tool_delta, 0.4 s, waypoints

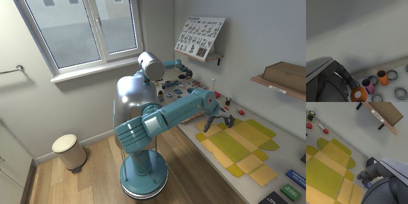R 255 498 480, 0 100 0, 97 0 24, 96, tips 15 -12 123, 21 106 124, 4 106 125. L 326 683 1369, 21 96 -21, -72 1 -70, 13, tips 18 -27 106, 17 -65 108, 6 -44 67. Base. Camera 1541, -5 57 82, 100 9 0

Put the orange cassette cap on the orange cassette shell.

R499500501 L535464522504500486497t500499499i501503499m500500500
